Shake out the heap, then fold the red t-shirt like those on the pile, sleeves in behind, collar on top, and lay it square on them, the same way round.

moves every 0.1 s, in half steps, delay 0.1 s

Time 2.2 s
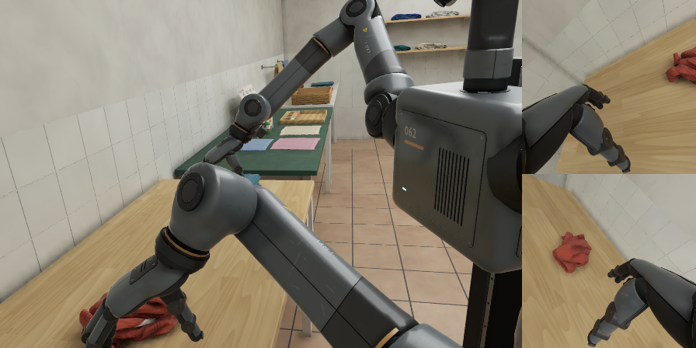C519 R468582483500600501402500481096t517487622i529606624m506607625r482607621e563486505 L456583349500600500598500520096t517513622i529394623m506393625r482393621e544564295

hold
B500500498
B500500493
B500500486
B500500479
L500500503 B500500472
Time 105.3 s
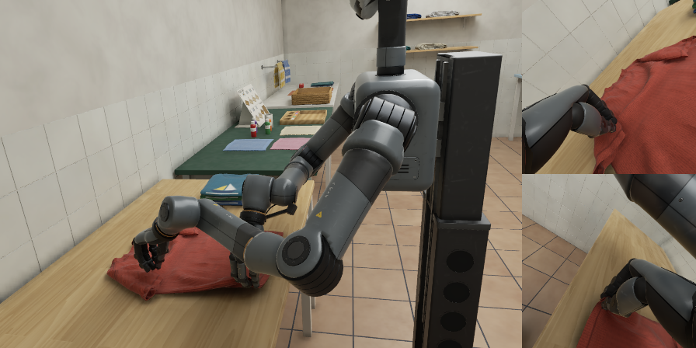C519 R485629445500600500461499408000t514538624i524549625m506552625r487548621e531590549 L421625467489599508584514447000t516458624i524447625m506449625r487450621e514583389

Lt500497498i500503499m500500499
Lt501495498
Lt501495499
L499502499t501496499m500501500
L500506497497500497500t500502500i500497500m500496500r500495501
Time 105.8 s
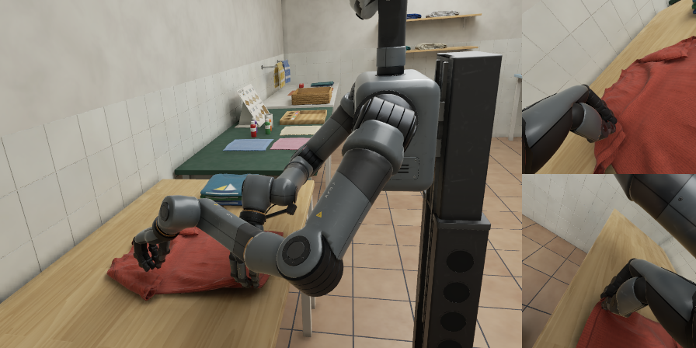C519 R485629445500600500461500408000t514538624i524549625m506552625r487548621e531590549 L422625467488599508584514447000t516458623i524448625m506448624r487449621e514583389

L498510496495500493500t500513501i501488501m500491501r499486501
L498512496495500490500t500520500i502481500m500479502r498482501
L501514496494500489500t500518500i502483500m500484500r499488499
L500514494492500491500m500490499r499491499
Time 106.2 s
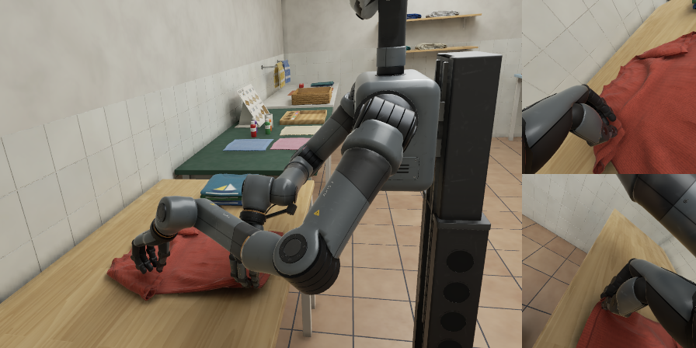C519 R485629445500600500461500408000t514538624i524549625m506552625r487548621e531590549 L421627466493600505584509447014t516468624i525437626m506438626r486437622e512582390

L498512496494500492500t501504500i500497499
L500506497
hold
hold
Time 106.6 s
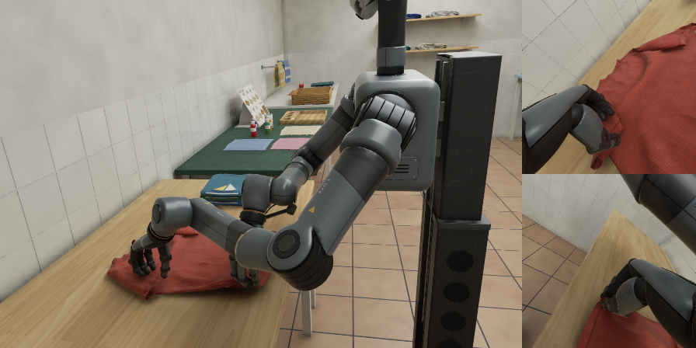C519 R485629445500600500461500408000t514538624i524549625m506552625r487548621e531590549 L421629465498600501584502446034t517479623i526428624m506428625r485428621e510581391

L500500500
hold
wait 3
L501508499
L501518496
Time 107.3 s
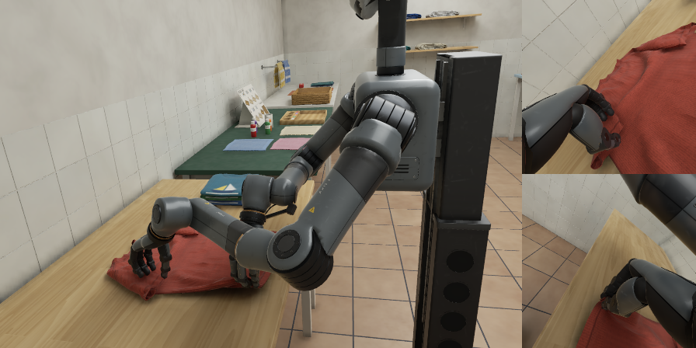C519 R485629445500600500461500408000t514538624i524549625m506552625r487548621e531590549 L421629465498600501584502446034t517479623i526428624m506428625r485428621e510581391

L500524494
L500520497
L501512499
hold
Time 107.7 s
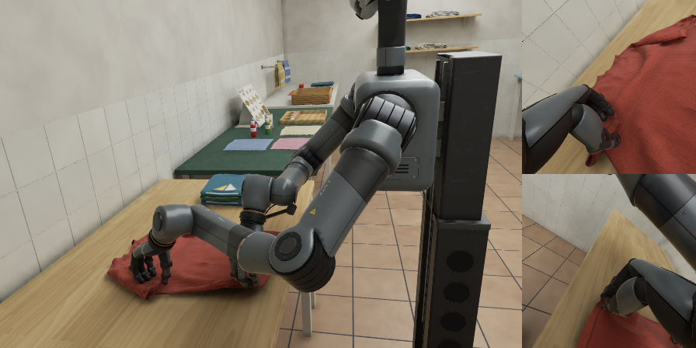C519 R485629445500600500461500408000t514538624i524549625m506552625r487548621e531590549 L421634464498600501584502446034t517479623i526428624m506428625r485428621e511582391

hold
L500500500
Lt500497500i500501500m500503500r500503500
Lt500495500i500504500m500505500r500505500
Lm500505500r500505500
Lt500496501m500505500r500505500
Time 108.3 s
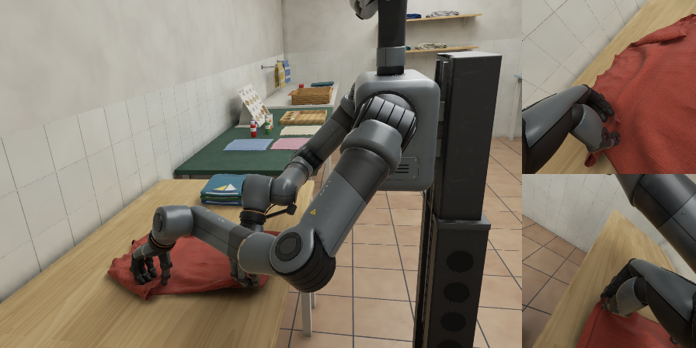C519 R485629445500600500461500408000t514538624i524549625m506552625r487548621e531590549 L421634464498600501584502446028t517476623i526430624m506431625r485431621e511583392

Lt500497501i500503501m500505500r500505500
Lt500496500i500503501m500505500r500505500
Lt500494500i500504500m500506500r500505500
Lt500494500i499507500m500506500r500505500
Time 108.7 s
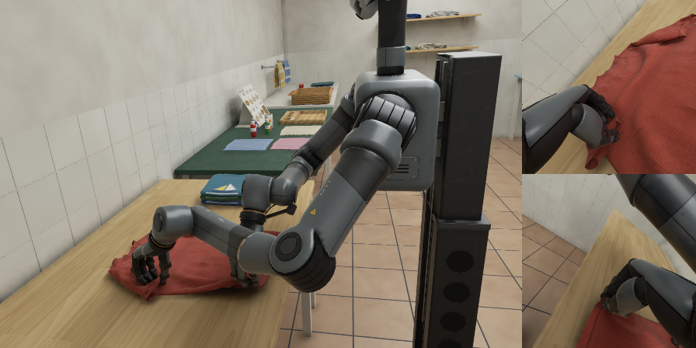C519 R485629445500600500461500408000t514538624i524549625m506552625r487548621e531590549 L421634464498600501584502446019t517471624i525434625m506437625r486437621e511583392

Lt500495500m500506500r500505500
Lt500494500i499506500m500506500r500505500
Lt500494499i499507499m500506499r500505500
Lt500494499i499507499m500506499r500505500
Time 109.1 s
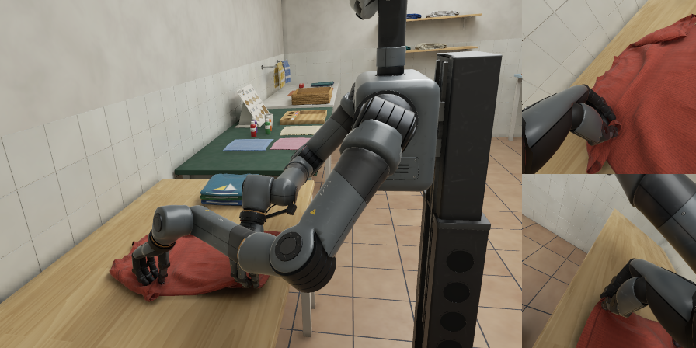C519 R485629445500600500461500408000t514538624i524549625m506552625r487548621e531590549 L421634464498600501584502446005t517465624i525441625m506444625r487443621e511583392

Lt500495500i499506500m500506500r500506500
Lt500495500i500505500m500506500r501506500
Lt500493499i499506499r500505500
Lt501490497m500505497
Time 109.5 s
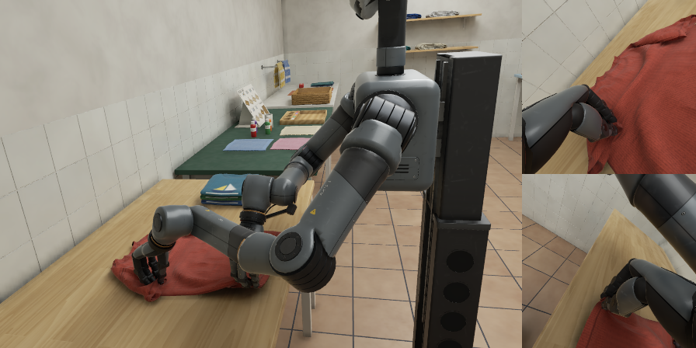C519 R485629445500600500461500408000t514538624i524549625m506552625r487548621e531590549 L421634464498600501584502446000t516463625i524446625m506448626r487450621e511583392

Lt503476491i499513495m500509495
Lt505464483i498520491m500513493
Lt506460479i498522489m500515492
Li498522489m500514492
hold
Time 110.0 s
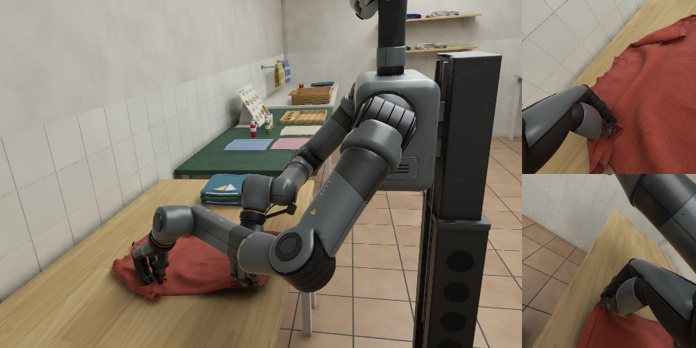C519 R485629445500600500461500408000t514538624i524549625m506552625r487548621e531590549 L421634464498600501584502446000t515461624i524448625m506449626r487452621e511583392

hold
Lt507463480
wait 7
L500490503501500501500
L500478506
L500472508502500504500e497492492
L500472508502500504500
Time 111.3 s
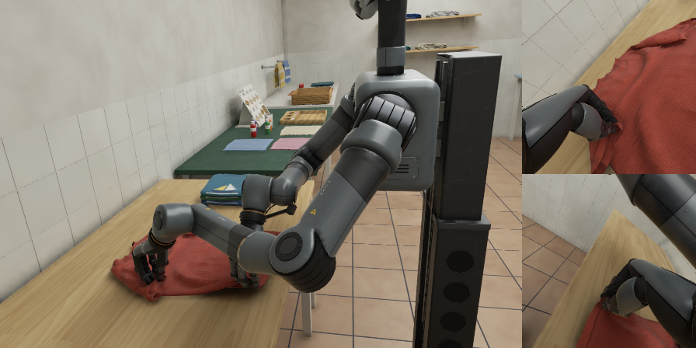C519 R485629445500600500461500408000t514538624i524549625m506552625r487548621e531590549 L421632464498600502584503446000t515459624i524448625m506449626r487452621e511582391

L500474508502500504500
L499476507503500503500
L499484504
L500494500501500501500
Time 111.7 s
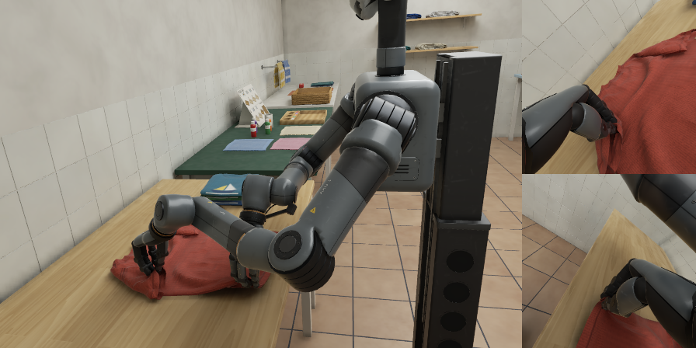C519 R485629445500600500461500408000t514538624i524549625m506552625r487548621e531590549 L421626466495600503584506447000t515459624i524448625m506449626r487452621e510581390

hold
L500500500
hold
hold
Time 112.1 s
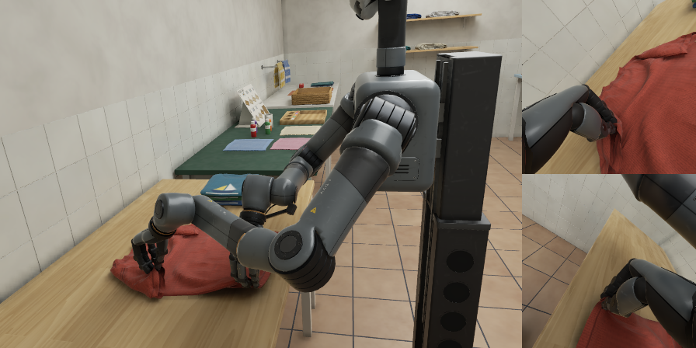C519 R485629445500600500461500408000t514538624i524549625m506552625r487548621e531590549 L421625466494600504584507447000t514459623i524448625m506449626r487452621e511581390

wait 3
R500494503 L500494506500498500500
R502488507500498500500 L498486511500496500500
R503482511 L497478519500494500500
R504480514500498500500 L496476523500492500500
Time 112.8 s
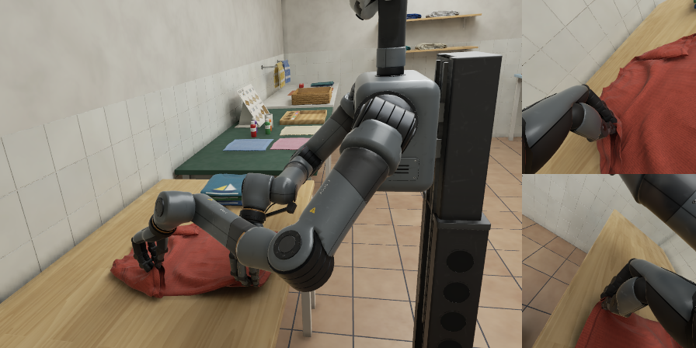C519 R485628446500600500462499408000t514538624i524549625m506552625r487548621e531589550 L421624467494600504585507448000t514459623i524448625m506449626r487452621e510581391

R502480515 L496478526499492501500
R504482517501498499500 L496480526499492501500
R504486517 L497482527500492500500
R504490517500496500500 L497486527500492500500
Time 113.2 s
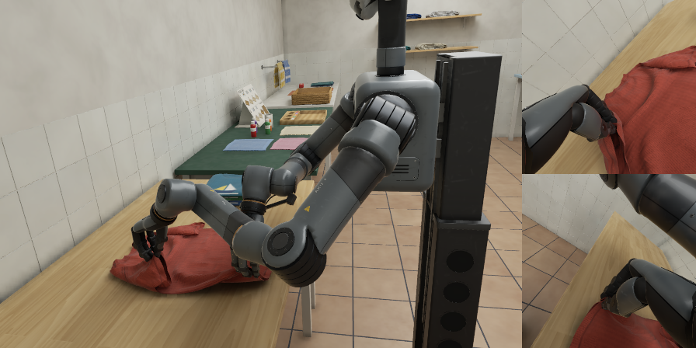C519 R486624449500600500463500407000t514538624i524549625m506552625r487548621e530588553 L420619473493600503588507453000t514459623i524448625m506449626r487452621e507582395

R504494517 L496490529500490500500
R505496518500498500500 L496496529500490500500
R505498518 L497500530500490500500
R504500520500498500500 L496500531500488500500
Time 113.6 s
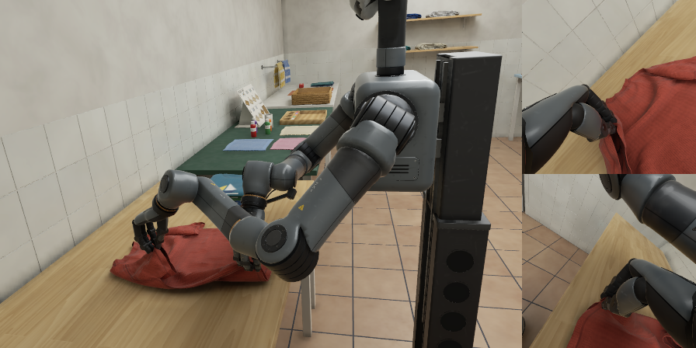C519 R487622453500600500465500406000t514538624i524549625m506552625r487548621e531588556 L419617479494600503591507459000t515459623i524448625m506449626r487452621e505583400

R505500521 L496502531500488500500
R504502522500498500500 L496502534500488500500
R504502522 L498502533500488500500
R506502524501498499500 L498502533499488501500
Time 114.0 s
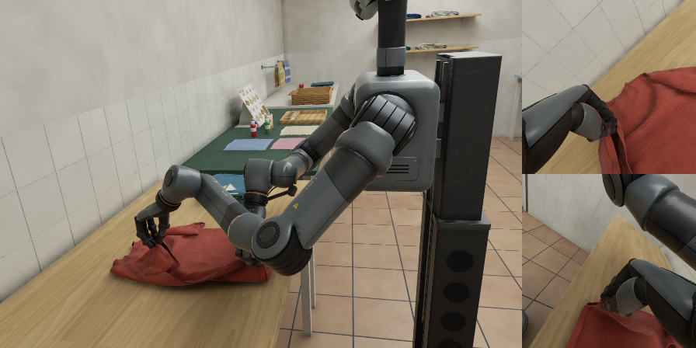C519 R488623457500600500466500406000t514538624i524549625m506552625r487548621e533588560 L418618485494600502594507468000t515459623i524448625m506449626r487452621e503584408

R507502522 L496504531499488501500
R505502521500498500500 L497506530500488500500
R504504520500496500500 L499504531500488500500
R504506520 L500506530500488500500
